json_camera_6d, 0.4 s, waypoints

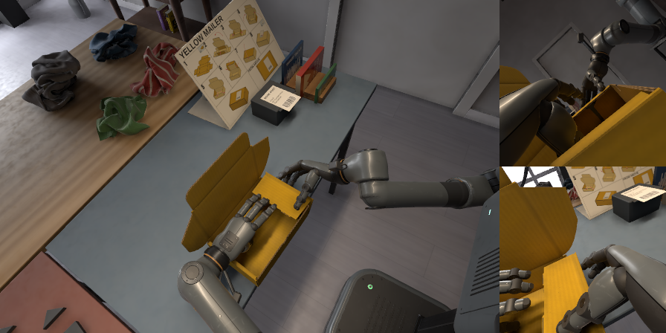R 113 67 814, -60 71 36, -33 -63 70, 87, tips 22 -7 124, 28 99 125, 6 93 124, -16 90 121. L 24 152 780, 46 -14 88, -40 85 34, 96, tips 17 14 120, 30 -110 121, 6 -111 123, -18 -111 119. Base. Camera 794, -10 -55 -83
{"right": {"position": [0.113, 0.067, 0.814], "rotation": [-0.727, -0.307, -0.615, -0.330, -0.629, 0.704], "gripper": 0.087, "thumb": [0.022, -0.007, 0.124], "index": [0.028, 0.099, 0.125], "middle": [0.006, 0.093, 0.124], "ring": [-0.016, 0.090, 0.121]}, "left": {"position": [0.024, 0.152, 0.780], "rotation": [0.792, 0.506, -0.342, -0.397, 0.852, 0.342], "gripper": 0.096, "thumb": [0.017, 0.014, 0.120], "index": [0.030, -0.110, 0.121], "middle": [0.006, -0.111, 0.123], "ring": [-0.018, -0.111, 0.119]}, "base": [0.000, 0.000, 0.000]}

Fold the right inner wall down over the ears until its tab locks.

{"right": {"position": [0.093, 0.072, 0.812], "rotation": [-0.760, -0.344, -0.551, -0.292, -0.576, 0.764], "gripper": 0.084, "thumb": [0.016, -0.005, 0.124], "index": [0.028, 0.097, 0.125], "middle": [0.006, 0.093, 0.124], "ring": [-0.017, 0.091, 0.121]}, "left": {"position": [0.027, 0.159, 0.793], "rotation": [0.792, 0.503, -0.347, -0.389, 0.853, 0.348], "gripper": 0.096, "thumb": [0.017, 0.020, 0.118], "index": [0.030, -0.111, 0.121], "middle": [0.006, -0.112, 0.122], "ring": [-0.019, -0.111, 0.119]}, "base": [0.000, 0.000, 0.001]}
